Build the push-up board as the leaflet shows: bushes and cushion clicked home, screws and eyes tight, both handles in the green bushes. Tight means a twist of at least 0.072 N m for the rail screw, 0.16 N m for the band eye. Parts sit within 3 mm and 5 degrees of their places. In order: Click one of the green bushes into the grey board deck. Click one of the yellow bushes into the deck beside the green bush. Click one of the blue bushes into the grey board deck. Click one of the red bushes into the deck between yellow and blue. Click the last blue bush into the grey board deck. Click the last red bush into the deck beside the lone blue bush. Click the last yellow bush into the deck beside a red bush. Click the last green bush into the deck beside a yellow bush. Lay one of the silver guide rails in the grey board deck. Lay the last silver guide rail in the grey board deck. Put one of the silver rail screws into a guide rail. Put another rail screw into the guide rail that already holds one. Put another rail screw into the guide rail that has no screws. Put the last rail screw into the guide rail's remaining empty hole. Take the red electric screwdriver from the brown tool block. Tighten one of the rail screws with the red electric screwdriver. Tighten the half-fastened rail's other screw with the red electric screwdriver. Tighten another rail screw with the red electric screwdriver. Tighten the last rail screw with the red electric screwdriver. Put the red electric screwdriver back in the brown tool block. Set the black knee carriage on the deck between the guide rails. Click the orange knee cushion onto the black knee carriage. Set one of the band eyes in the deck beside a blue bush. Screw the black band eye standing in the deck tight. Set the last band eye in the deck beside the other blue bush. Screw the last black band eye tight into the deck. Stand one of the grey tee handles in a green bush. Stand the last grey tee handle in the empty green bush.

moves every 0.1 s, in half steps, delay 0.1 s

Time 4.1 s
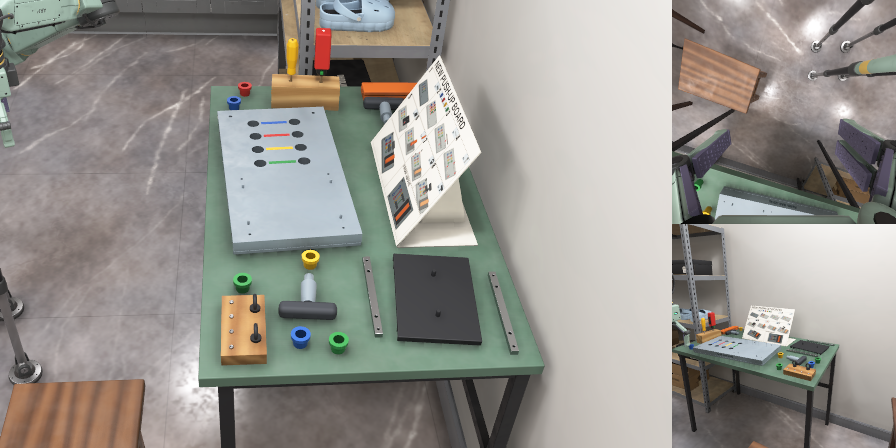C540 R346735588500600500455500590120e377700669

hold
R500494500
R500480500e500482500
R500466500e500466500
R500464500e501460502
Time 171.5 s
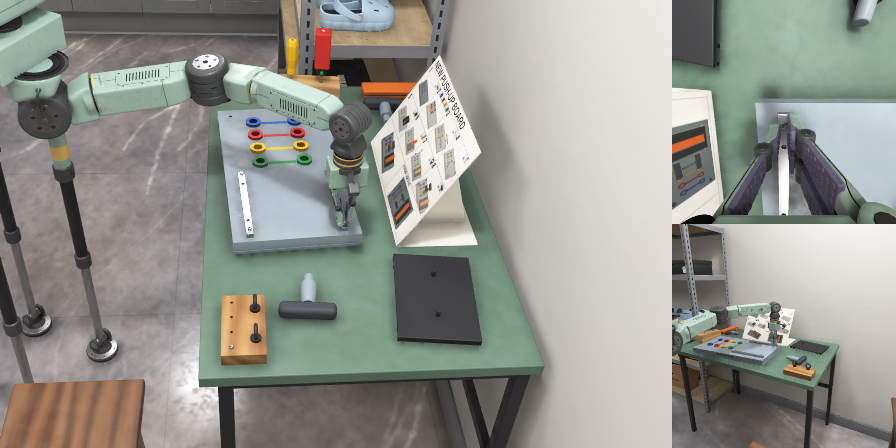C540 R523784592501600500401501484008e445728638

R500498500
R497494497
R488476479
R475460458
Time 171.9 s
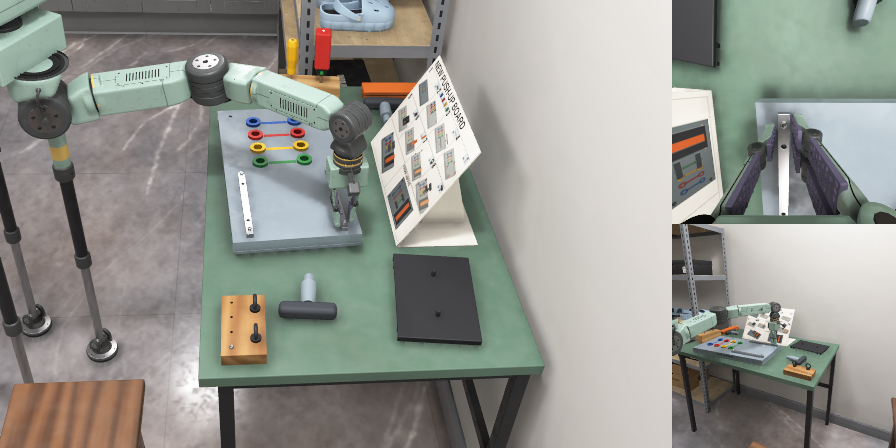C540 R522783592501600501401501484019e445728638

R458466431
R446486412
R440500401
R439500400498500501500
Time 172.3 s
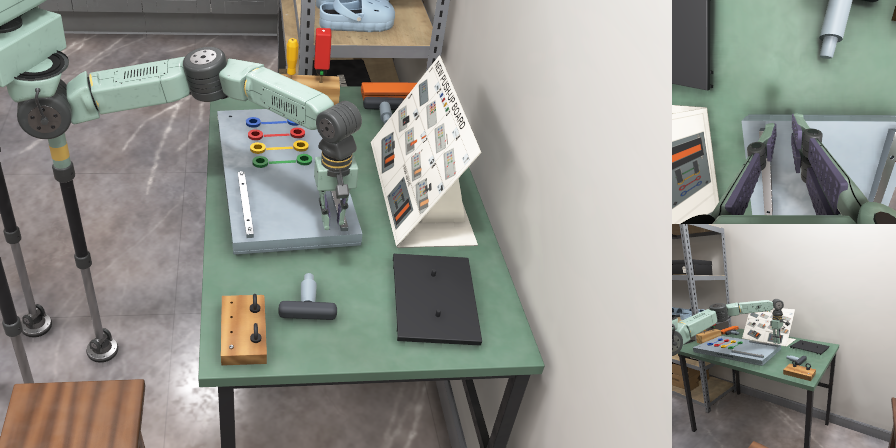C540 R515778579501600501401501484019e444724636

R437498401
R439498403
R439500400
R441500403
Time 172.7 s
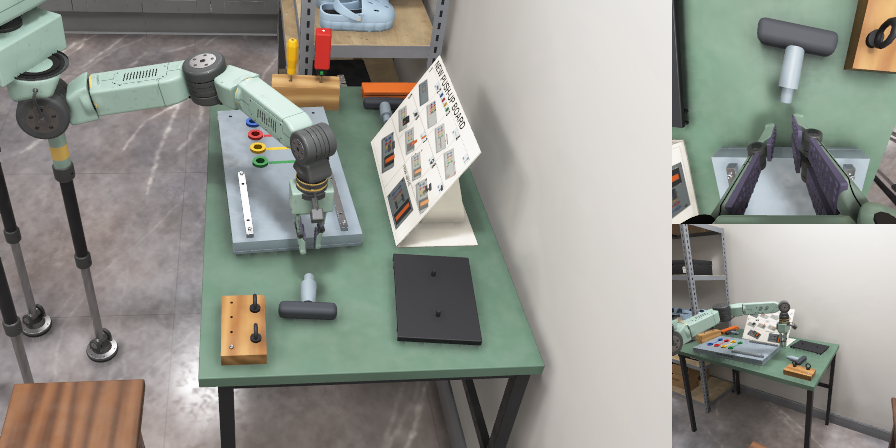C540 R502777558501600500401501484019e445723629

R440498401
R440498401
R439498400
R437500401
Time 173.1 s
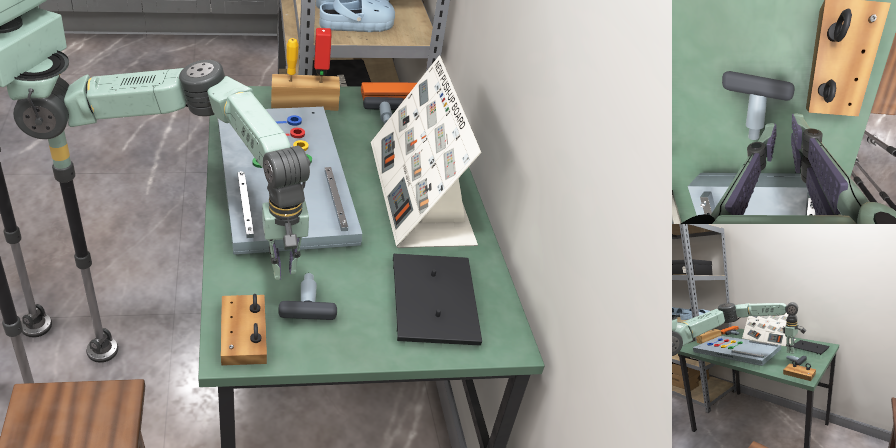C540 R490777538501600500401501484019e445723617

R439500403
R440500401500500503500
R441506403
R443518407
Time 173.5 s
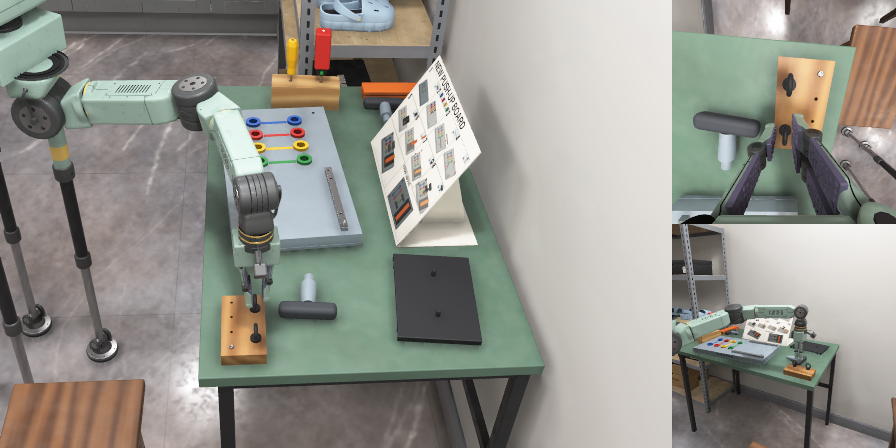C540 R477777518500600500401500484019e443723601

R458538431
R474550457
R489540481
R498518494
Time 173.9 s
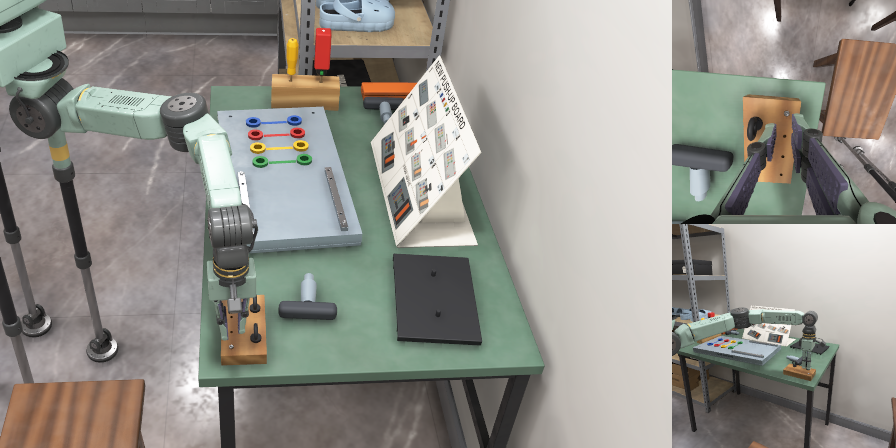C540 R468784503499600501401500484019e439726588

hold
hold
hold
R500512500
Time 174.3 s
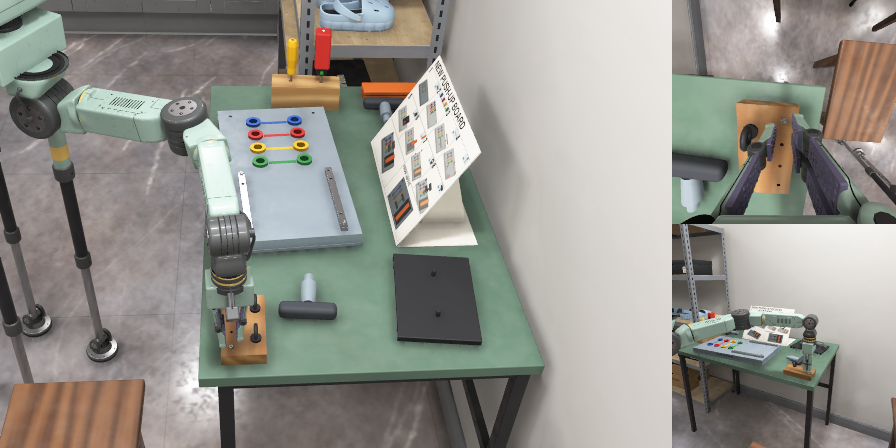C540 R468786503500600500401500484019e439728588

R498522501
R498524501
R500518500
R500510500
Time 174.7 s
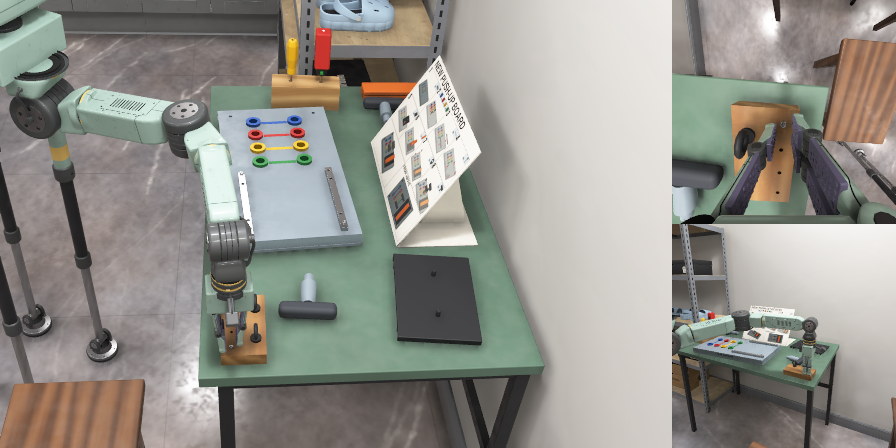C540 R467790503500600500401500484019e440729589

hold
hold
R500502500500500500487
hold
hold
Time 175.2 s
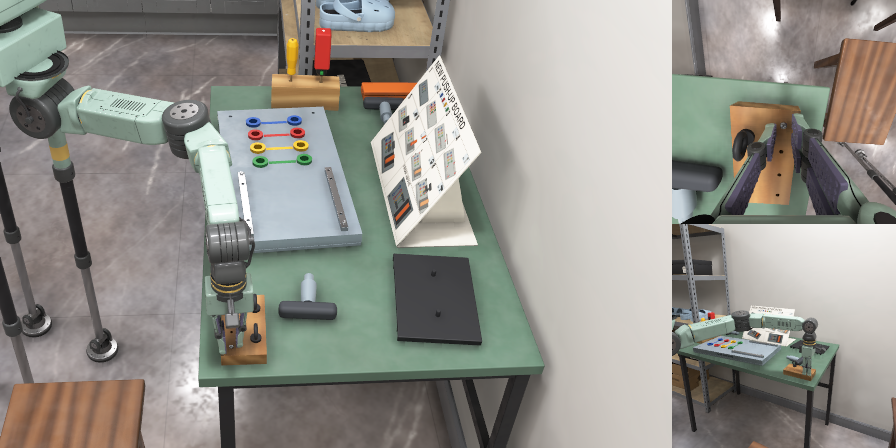C540 R467791503500600500401500484019e440730589

hold
hold
hold
R501482502
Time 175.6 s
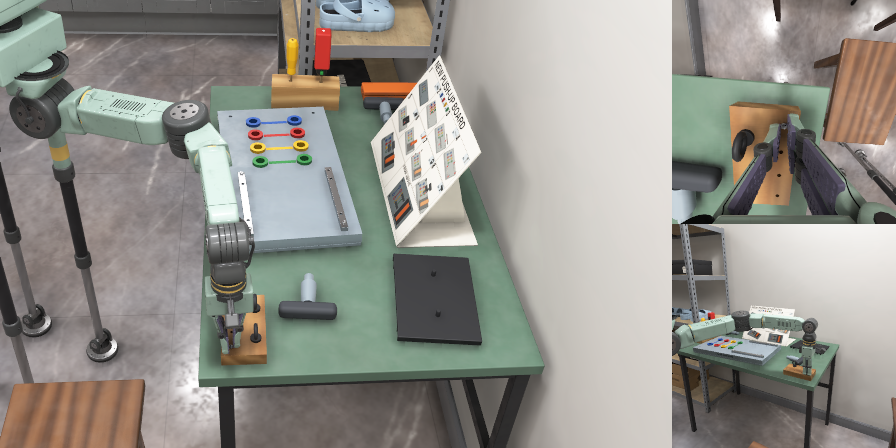C540 R467791503500600500401500484008e440730589

R501450502
R501432517
R503440547e513476549
R507462583e524484584
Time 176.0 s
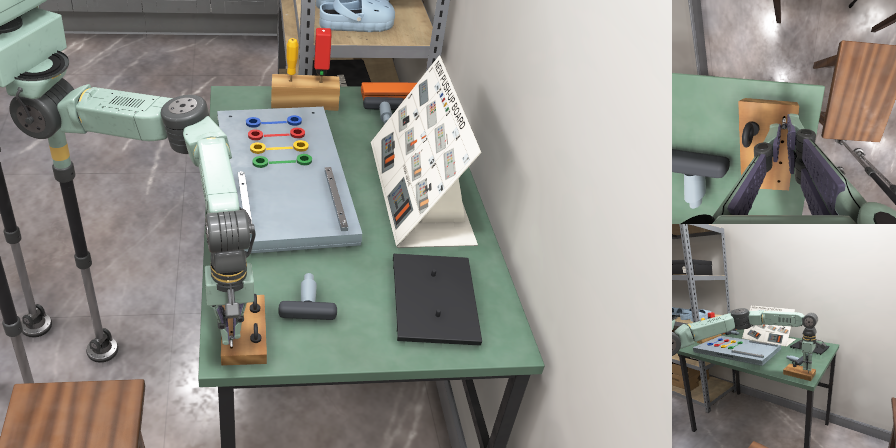C540 R468783504500600500401500484008e440726590

R508482603e524484608
R508494611e519488612
R510498614
R515500613
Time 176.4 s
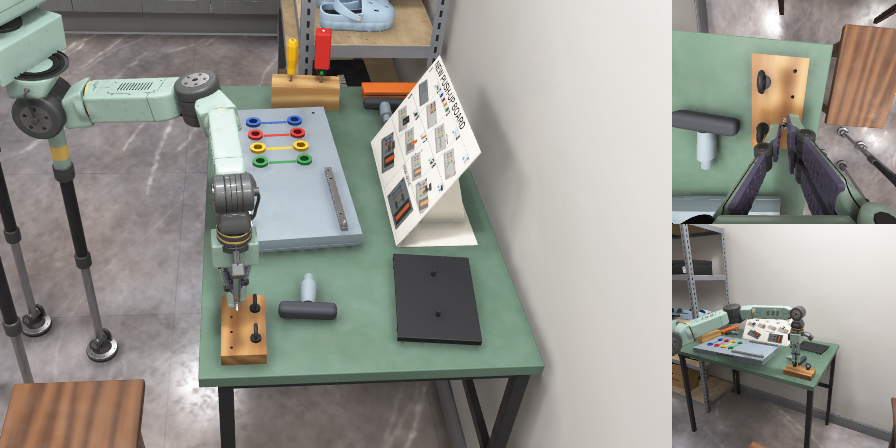C540 R469777523501600500401501484008e444722610

R522500615
R527498616
R532498615
R535498609
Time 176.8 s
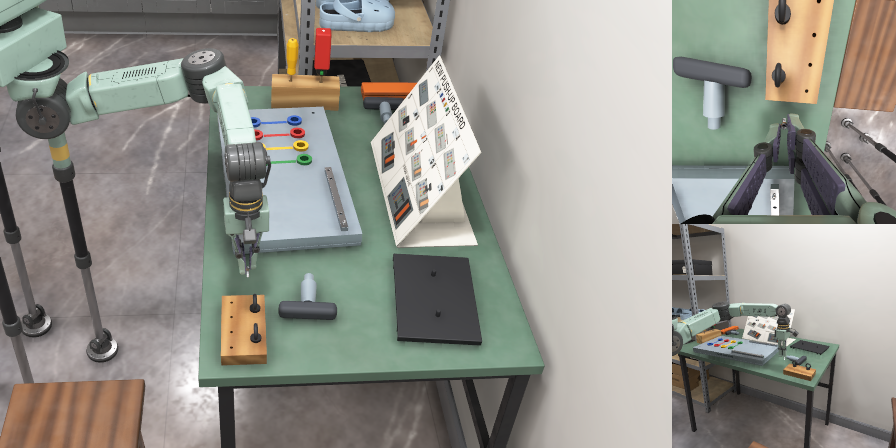C540 R473777546500600500401500484008e444722632

R538498607
R541498607
R542498609
R545498606
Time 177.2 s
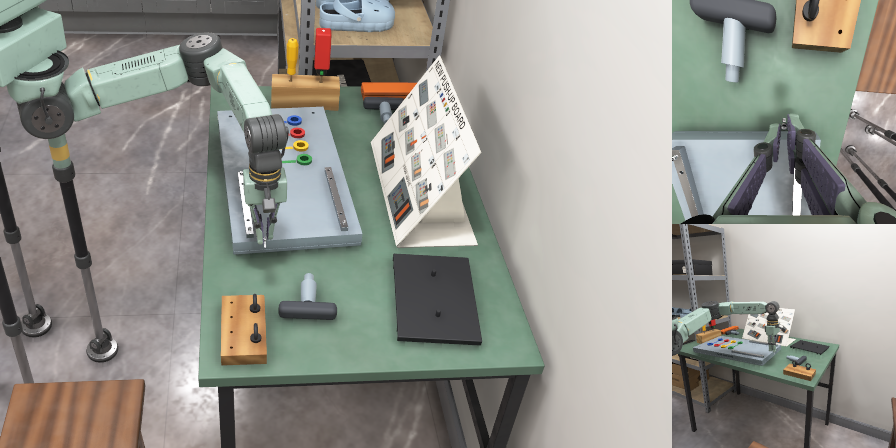C540 R482776572500600500401500484008e439722653

R548498606
R548498606
R547496605
R548496603
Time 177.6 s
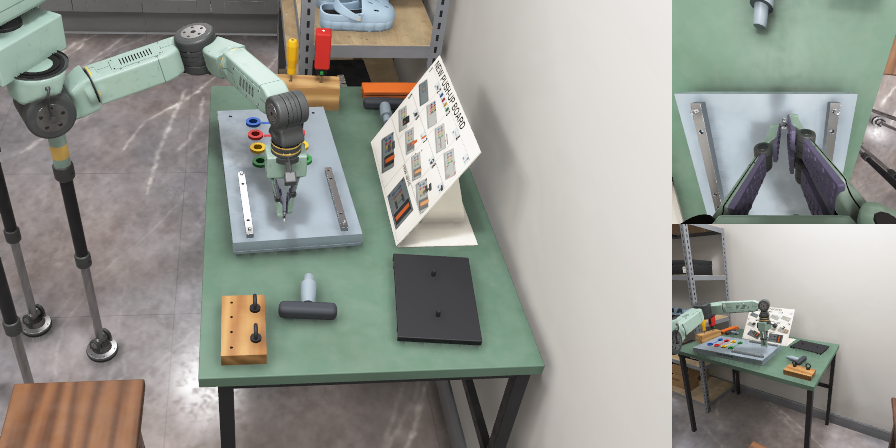C540 R491776591500600500401500484008e435723662

R549498605
R549498605
R548498606
R548498606
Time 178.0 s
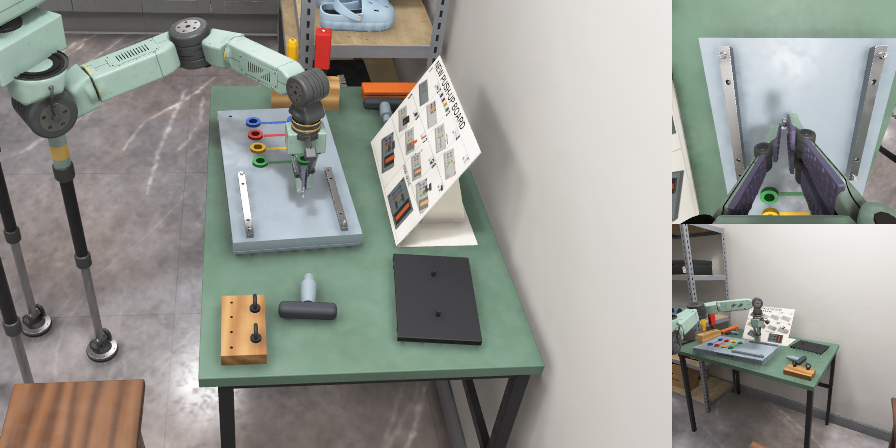C540 R500775612500600500401499484008e431723669

R547500605
R544504599
R541512591
R529514562
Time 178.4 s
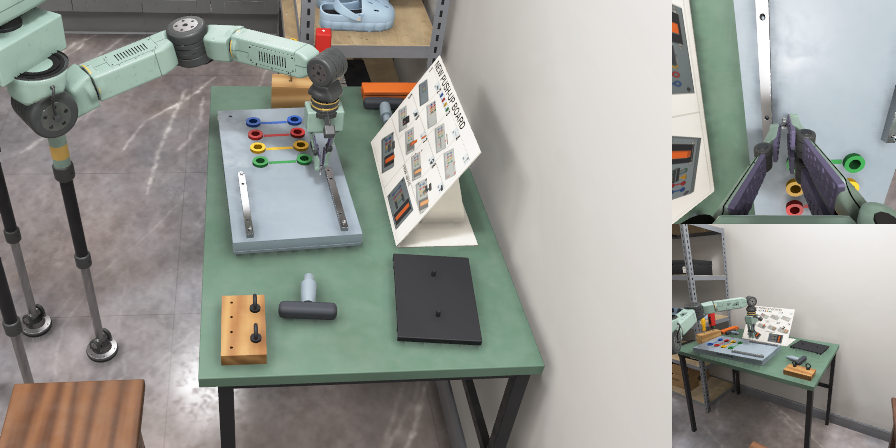C540 R510775634499600500401499484008e429725673

R516512531
hold
R500502497
R500500497502500499500
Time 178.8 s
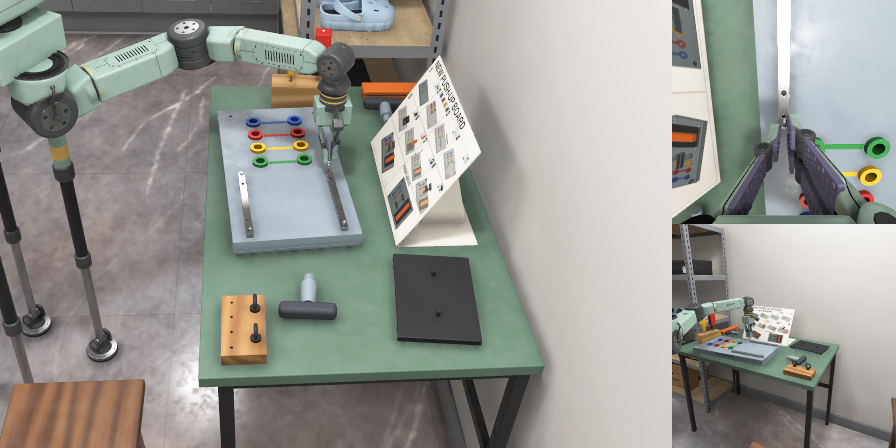C540 R514778643500600500401499484008e430726673

hold
hold
R500504500
R502508499
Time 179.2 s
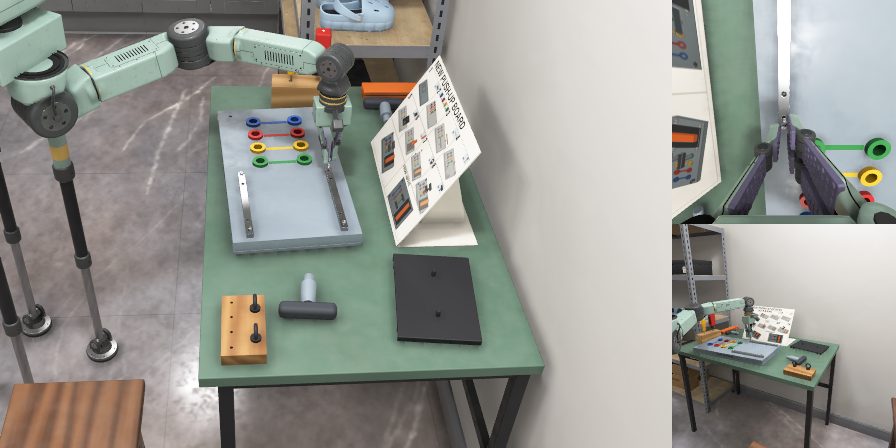C540 R514778642500600500401500484008e430726673

R502512499
R499512498
hold
R500504500
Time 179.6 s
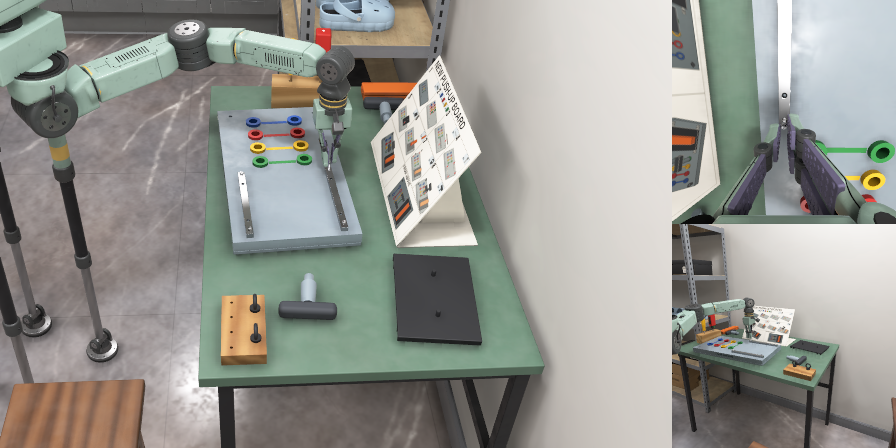C540 R514780642500600500401500484008e430727673

R501500502499500498500
R500500500
R500500500
R502502499
